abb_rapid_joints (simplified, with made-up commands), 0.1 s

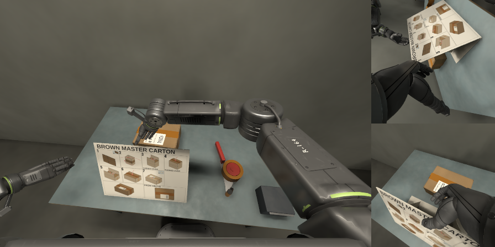R joints 78 3 -95 84 70 -56 103, 451 197 295, -43 54 -73, 87 1 -50, 46, tips 13 10 104, 18 69 105, 3 69 105, -10 70 102, -23 71 92. L joints 34 100 -91 93 30 35 -19, 355 531 220, 67 22 -71, -31 95 0, 81, tips 13 10 103, 18 -89 104, 3 -89 105, -10 -90 103, -23 -88 85. Torso joints 872. Base. Head 0 50. Camera 130 4 778, 64 0 -77, 0 -100 0
T_ROB_R: MoveAbsJ [77.8,2.6,-94.7,83.9,70.0,-56.3,103.2], v10, fine, tool0;
T_ROB_R: g_MoveTo 46.2;
T_ROB_R: Set_thumb [12.6,10.2,104.5];
T_ROB_R: Set_index [17.7,68.9,105.4];
T_ROB_R: Set_middle [3.2,69.0,105.1];
T_ROB_R: Set_ring [-10.5,69.5,102.1];
T_ROB_R: Set_little [-23.4,71.3,92.3];
T_ROB_L: MoveAbsJ [34.4,100.3,-90.7,92.9,29.7,35.3,-18.6], v10, fine, tool0;
T_ROB_L: g_MoveTo 80.6;
T_ROB_L: Set_thumb [12.7,10.4,103.2];
T_ROB_L: Set_index [17.7,-89.2,104.2];
T_ROB_L: Set_middle [3.3,-89.5,105.1];
T_ROB_L: Set_ring [-10.2,-90.3,102.5];
T_ROB_L: Set_little [-23.3,-88.2,85.5];
Set_torso [872.5];
Set_base [0.0,0.0,0.0];
Set_head [-0.1,49.9];

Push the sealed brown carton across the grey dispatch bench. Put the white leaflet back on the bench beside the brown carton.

T_ROB_R: MoveAbsJ [81.8,9.9,-93.5,92.3,73.2,-58.1,103.4], v400, fine, tool0;
T_ROB_R: g_MoveTo 75.5;
T_ROB_R: Set_thumb [12.6,-6.8,104.5];
T_ROB_R: Set_index [17.7,84.9,105.4];
T_ROB_R: Set_middle [3.2,85.0,105.1];
T_ROB_R: Set_ring [-10.5,82.5,102.1];
T_ROB_R: Set_little [-23.4,82.3,88.3];
T_ROB_L: MoveAbsJ [34.4,100.7,-90.5,93.3,29.5,35.1,-18.4], v20, fine, tool0;
T_ROB_L: Set_thumb [12.3,10.4,103.1];
T_ROB_L: Set_index [17.6,-89.3,104.4];
T_ROB_L: Set_middle [3.7,-88.9,105.4];
T_ROB_L: Set_ring [-10.6,-90.1,102.6];
T_ROB_L: Set_little [-23.3,-88.4,85.8];
Set_torso [870.8];
Set_base [-0.2,0.1,0.0];
